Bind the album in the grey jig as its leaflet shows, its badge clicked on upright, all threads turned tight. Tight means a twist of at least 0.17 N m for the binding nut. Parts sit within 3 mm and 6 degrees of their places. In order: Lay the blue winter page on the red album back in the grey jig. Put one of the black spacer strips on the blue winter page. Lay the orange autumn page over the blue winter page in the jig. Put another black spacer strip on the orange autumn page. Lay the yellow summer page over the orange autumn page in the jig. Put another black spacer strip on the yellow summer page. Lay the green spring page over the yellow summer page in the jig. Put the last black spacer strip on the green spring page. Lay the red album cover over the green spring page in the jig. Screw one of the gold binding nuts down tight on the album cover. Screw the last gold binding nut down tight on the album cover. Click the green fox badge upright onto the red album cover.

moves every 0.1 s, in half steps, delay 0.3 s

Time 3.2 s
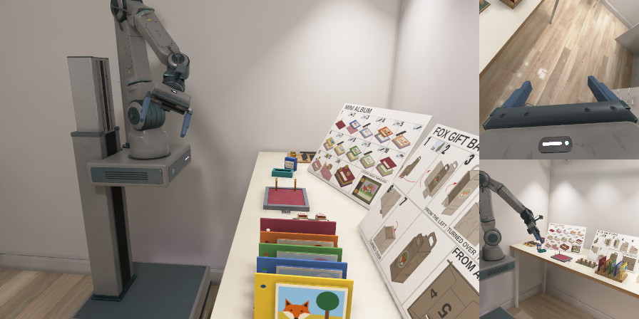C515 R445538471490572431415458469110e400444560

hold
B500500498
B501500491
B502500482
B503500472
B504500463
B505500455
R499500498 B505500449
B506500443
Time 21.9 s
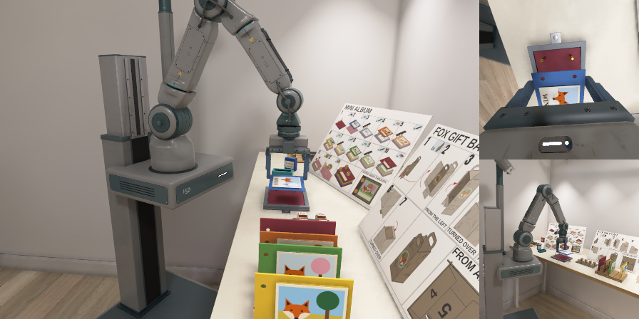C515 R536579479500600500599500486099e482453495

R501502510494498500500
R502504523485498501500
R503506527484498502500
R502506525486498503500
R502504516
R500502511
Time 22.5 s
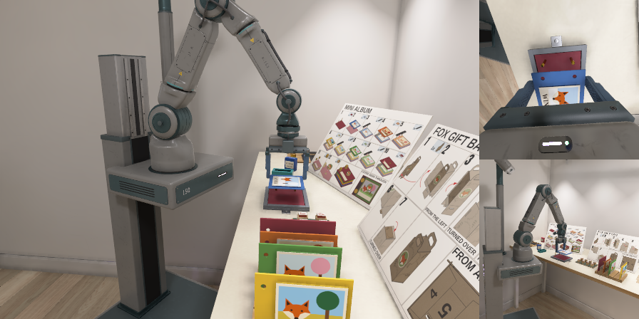C515 R536580481500600495599500487099e483453499

R499502504
R500504500
R500508500
R500514500
R500518500
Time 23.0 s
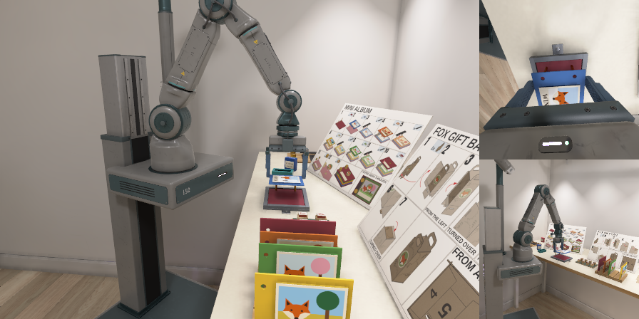C515 R536581485498599489599500488099e484453503

R500518500498500501500
R500512500
hold
hold
hold
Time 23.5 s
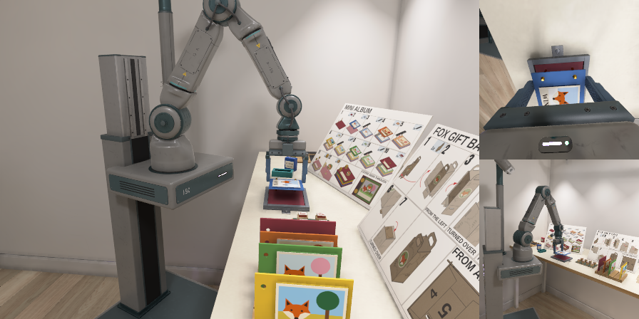C515 R536584486498599489599500488099e488454503

R499512498506500498500
R499526498514500497500
R499532498516500498500
R500528500514500497500
R501516502508500497500
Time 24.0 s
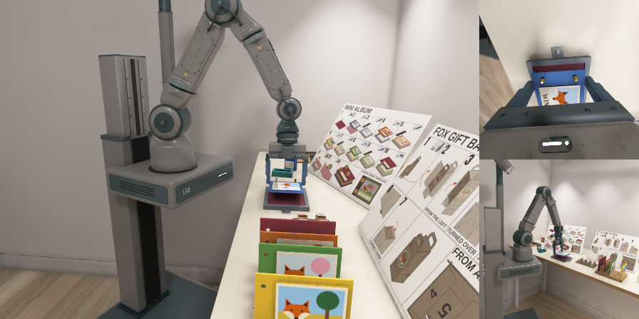C515 R536588485499600493599500488099e490456500

R500504500502500499511
hold
hold
hold
R500496500
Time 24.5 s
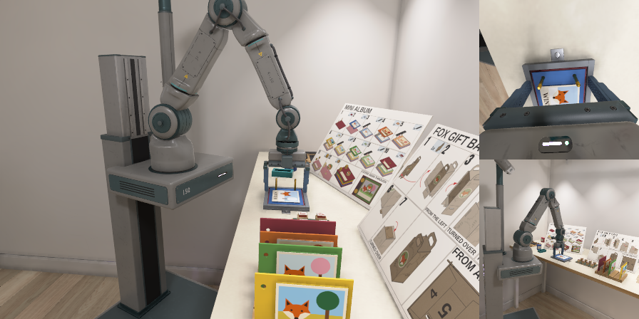C515 R536592485500600499599500488110e492458495

R500478500
R501458502500498500500
R507448508499488496500
R517450517497476492497
R535462539493462487500
R551476561491450482500
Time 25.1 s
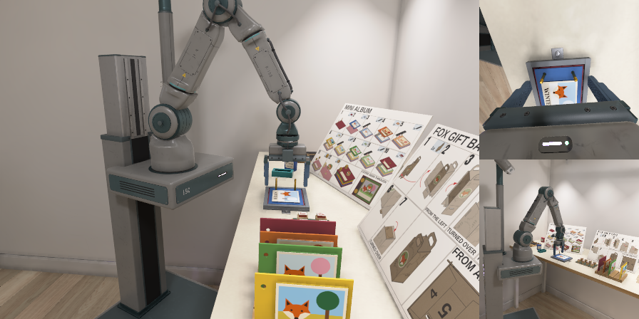C515 R537586486501600499599499490110e488456496

R555486578490440478500
R554492587488436477500
R550494595487436475500
R545494599487438475500
R538492601488436477500
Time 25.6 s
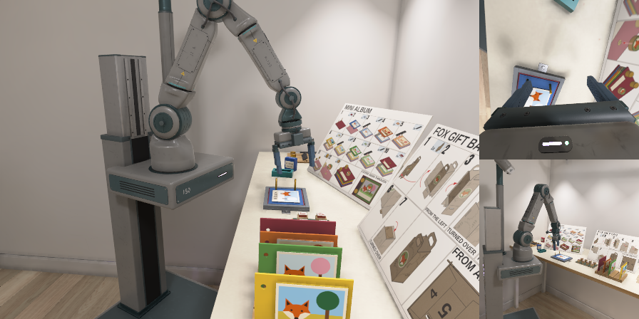C515 R548578500517598495593485534107e482452502

R533490605488434479500
R526488610486434484500
R521486614485434488500
R517486615485434488500
R515486614485434488500e513508519
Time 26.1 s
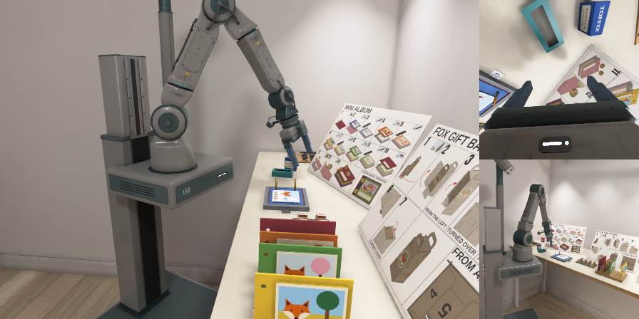C515 R559576529539592501552477583107e483452514

R511486615485434488500
R512488612485434488500
R513494614484432491500
R516498613483432495500
R523506607482434502500
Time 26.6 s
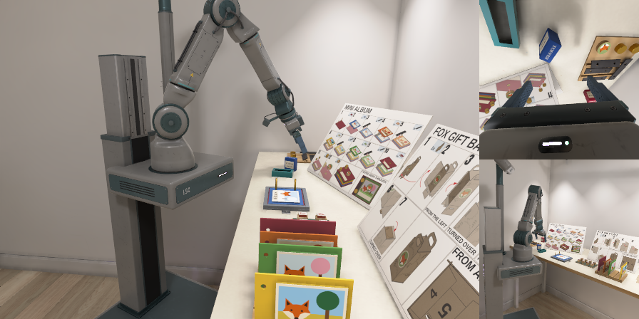C515 R563572560544588514490489599107e486454521

R527512601480436509500
R531520595478436516500
R537526587478436521500
R544534576481436519500
R549540567487438517500
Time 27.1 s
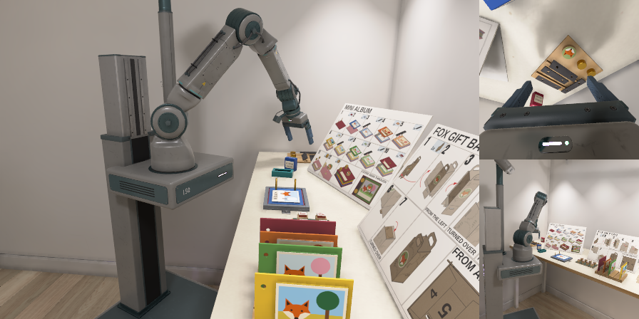C515 R569573590531593522434504575107e504466520

R549540555495444510500
R545536544501454502500
R533528527501468497500
R518520515501478497500
R509510507
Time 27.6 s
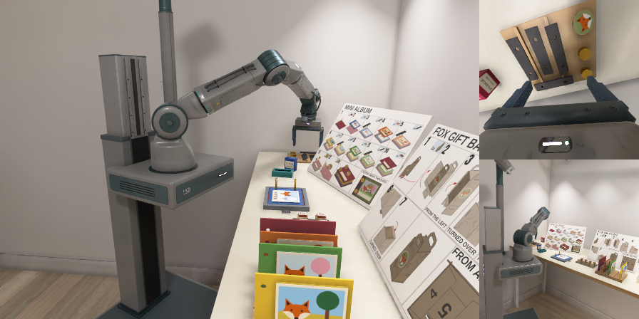C515 R581583608505598519404499528107e527497528

hold
hold
hold
hold
hold
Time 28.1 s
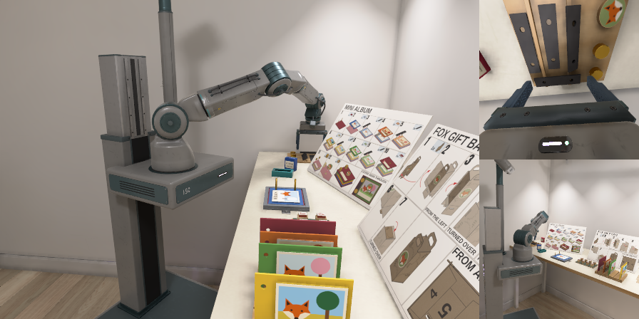C515 R585587611503598520401500515107e530507533

R506508504
R509518507501500497500
R505526507
R501524502
R500514500
R500504500500500500487
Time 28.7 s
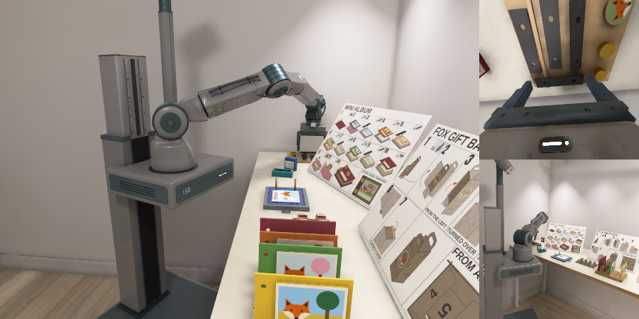C515 R586589612504598520401501515107e530508534

hold
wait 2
R500496500
R500478500500500500490
R497456497
R483438483
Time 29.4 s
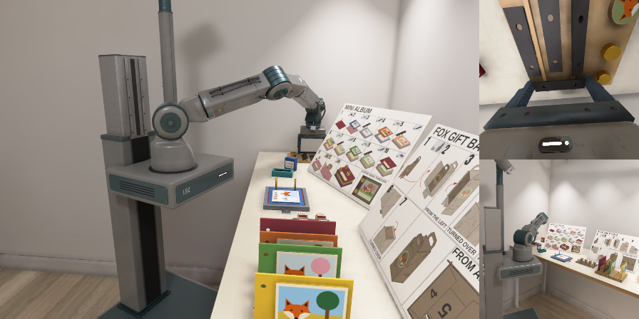C515 R586592612504598520401501515100e531510534

R468432463501500497500e488436447
R457430439507500491500e475410411
R449434421513498483500e453388391
R446444407515498476500e433384388
R450456399515500471500e419394397
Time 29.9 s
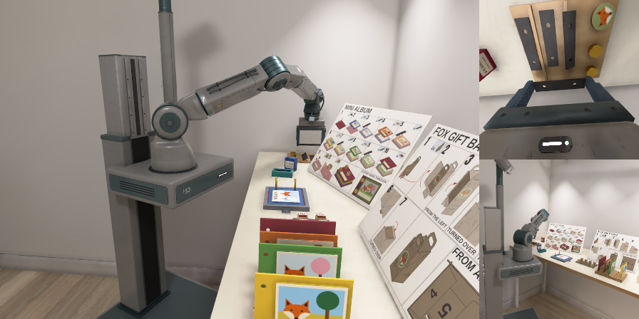C515 R582578607506597521401503515099e527494523

R454470393511500477500
R454480387505500485500
R457490384500500494500
R458500381494500500500
R460508380491500505500
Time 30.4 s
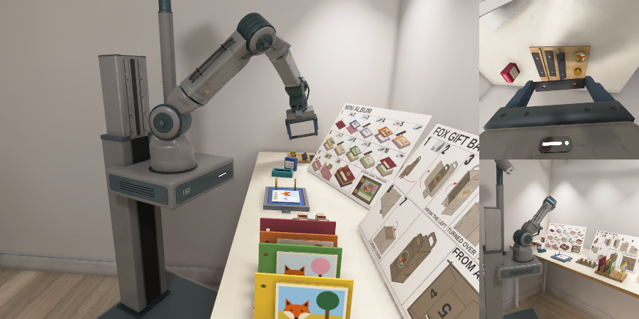C515 R568566580527590533404523516099e505468497

R462512380491500510500
R464518379491500512500
R464522379492498513500e465510423
R460526380490498519500e470520421
R458528381492500524500
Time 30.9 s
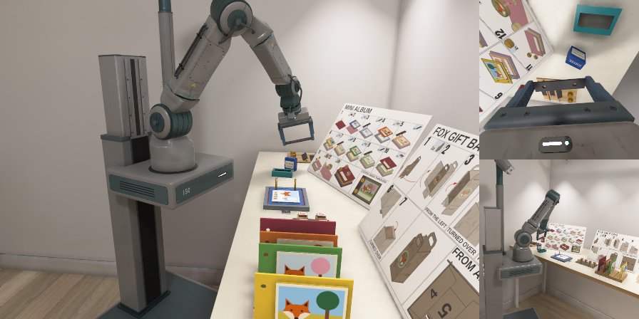C515 R557567548525593528404522515099e490462478

R457528384494500525500
R456528386495500523500
R457530390498500513500
R460528398
R470522420
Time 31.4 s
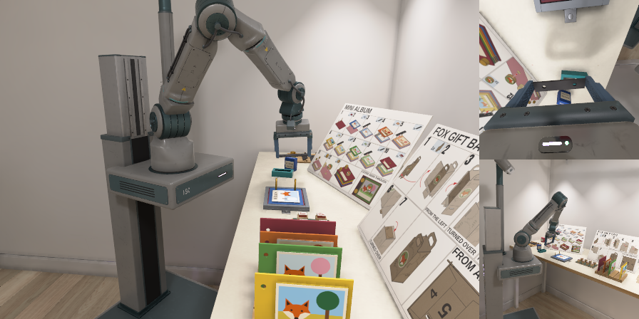C515 R547573518509597522401506513099e484467461

R480516448
R491510475498498501500
hold
hold
hold
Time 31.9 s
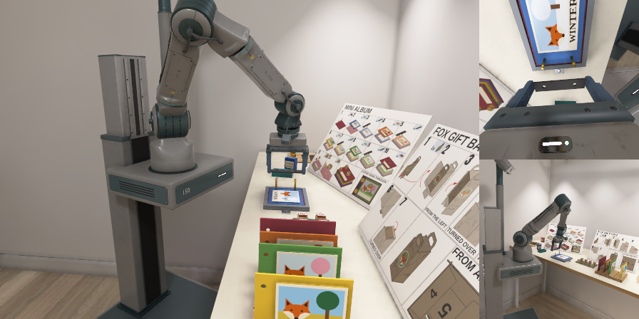C515 R538580494503598521401500513099e473471449

R500500489494500502500
R499500479490502501500
R498502477489502500500
R496502478490500501500
R498502484e503500501
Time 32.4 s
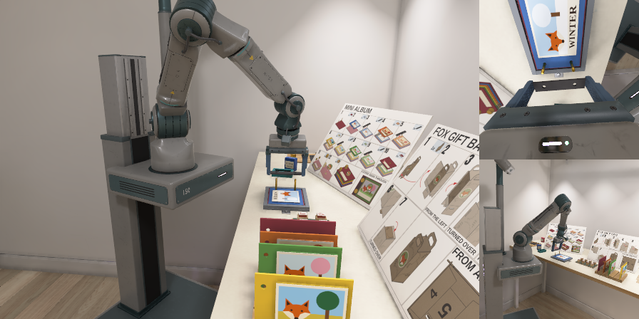C515 R537581492502598519401500513099e473471450

R500504489e500504494
Re501502496
R499502498
R500508500497500499500
R500514500
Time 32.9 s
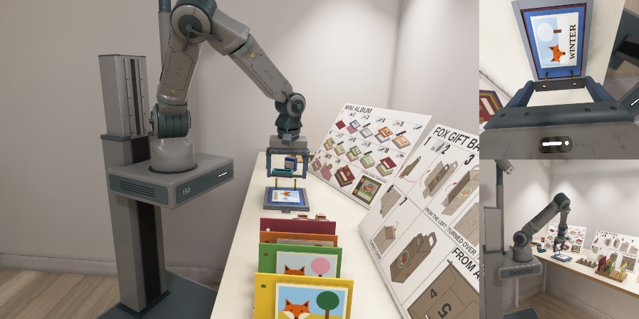C515 R537581487501599513401500513099e473469451

R501518502500500500500
R498520501
R500518500
hold
hold
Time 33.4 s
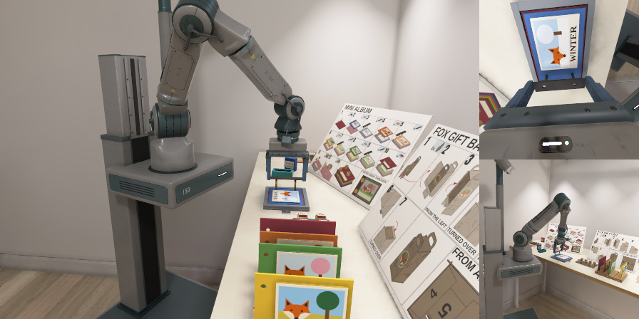C515 R537584487502599512401500513099e475470451

hold
R500510500506500500500
R500520500510500499500
R500526500512500498500
R500522500510500499500
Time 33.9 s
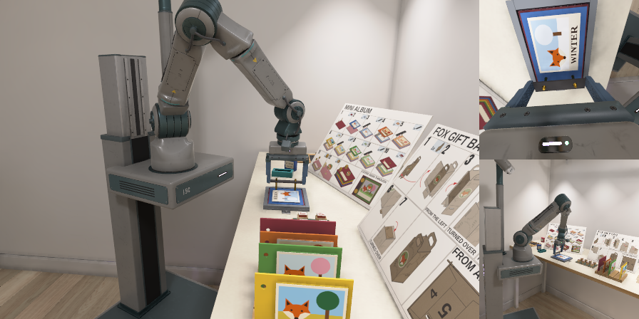C515 R537586487502599512401500513099e476471451

R500512500
R500504500502500499510
hold
R500496500
R500476500
